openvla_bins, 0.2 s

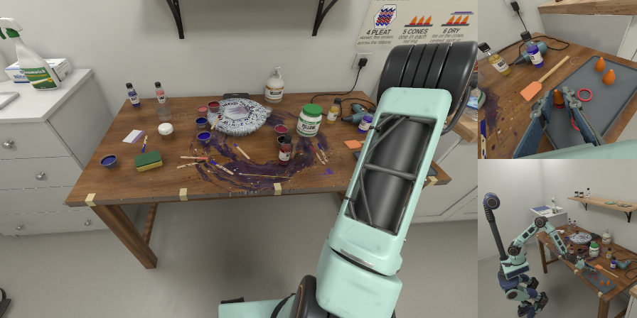R 541 -25 824, 37 -12 92, 90 31 -32, 24. Base. Head -4 45. Camera 615, 0 -71 -71

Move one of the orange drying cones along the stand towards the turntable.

128 131 132 128 128 128 39 128 128 128 128 128
